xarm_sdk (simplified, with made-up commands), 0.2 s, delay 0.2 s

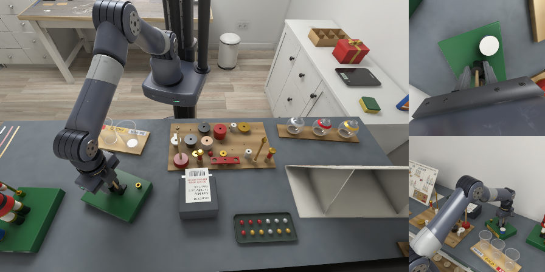R 663 44 65, 0 -1 -100, -99 11 0, 31. Base. Camera 839 378 667, -59 -13 -79, -25 97 3
arm.set_servo_cartesian([662.8, 43.6, 65.2, -180.0, -0.5, -96.5])
arm.set_gripper_position(242)
base.move(0.0, 0.0, 0.0)

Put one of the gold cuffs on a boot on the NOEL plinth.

arm.set_servo_cartesian([663.1, 43.4, 71.0, -180.0, -0.5, -96.5])
arm.set_gripper_position(290)
